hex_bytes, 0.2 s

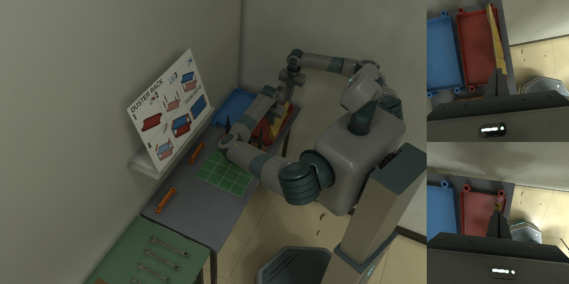R 391 1364 1635, -1 100 -1, 87 0 -50, 3. L 281 1358 1446, 17 94 30, 87 0 -50, 2. Base. Camera 1474, -1 72 69, 100 1 0

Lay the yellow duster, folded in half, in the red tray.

80170B8D6800800800F627B070D8CA800800800FFF800800800
